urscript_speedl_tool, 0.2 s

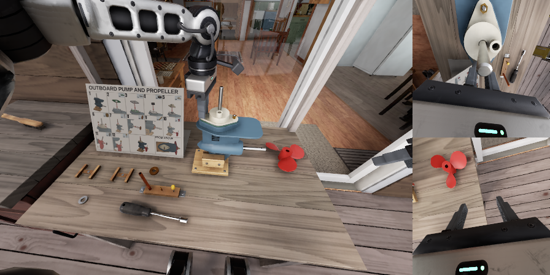R 465 279 196, 3 94 34, 100 0 -9, 66. L -9 245 359, 0 100 0, -30 0 -95, 16. Base. Head 5 45. Camera 511, 0 71 71, 100 0 0

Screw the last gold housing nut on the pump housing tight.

speedl(in_tool([0.000, 0.000, 0.000, 0.00, 0.00, 0.00]), a=5) # right
rq_move(102) # right
speedl(in_tool([0.001, 0.010, 0.000, 0.00, 0.01, -2.14]), a=5) # left
rq_move(199) # left
set_base([0.000, 0.000, 0.00])
set_head([0.00, 0.00])
